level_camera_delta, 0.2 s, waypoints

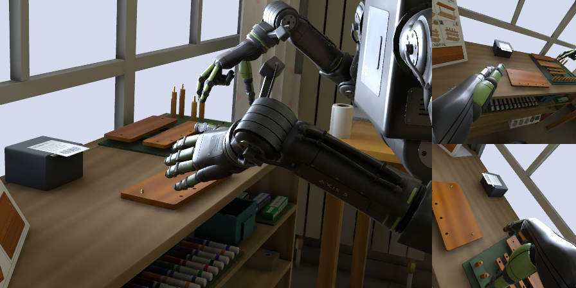R 44 312 1578, -6 100 -1, -98 -6 -17, 96, tips 15 -12 123, 24 105 124, 6 106 125, -10 40 69, -22 38 62. L 50 312 1044, 35 57 74, 92 -7 -38, 30, tips 56 -104 75, 26 -143 97, 5 -154 102, -17 -144 97, -39 -121 88. Base. Camera 469, 2 26 97, 100 -6 0

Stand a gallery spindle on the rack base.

R500518500500494500482t500514501i500485501m500487500r500500497l500501498 L500500500500500500499t500500500i500501500m500500500r500500500l499498497 B500500500
